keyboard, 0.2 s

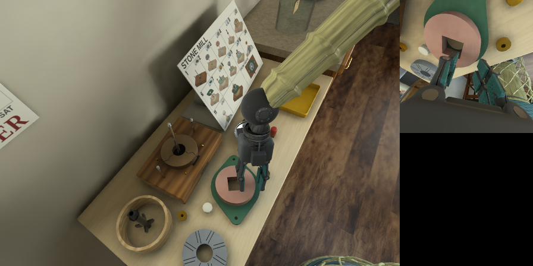R 77 603 243, -7 91 -40, 100 9 2, 43. Camera 675, -9 82 57, 99 12 0

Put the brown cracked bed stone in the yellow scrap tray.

> a22 r19 w14 e3
